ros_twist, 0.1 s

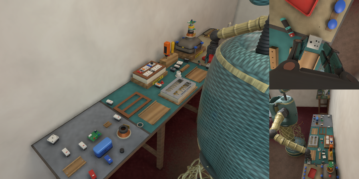R 695 -674 67, 1 -1 -100, -97 -25 -1, 53. Camera -212 623 933, 68 -40 -61, -55 -84 -6

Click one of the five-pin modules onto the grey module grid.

twist: {linear: {x: 0.000, y: 0.000, z: 0.000}, angular: {x: 0.00, y: 0.00, z: 0.00}}
gripper: {position: 0.053}
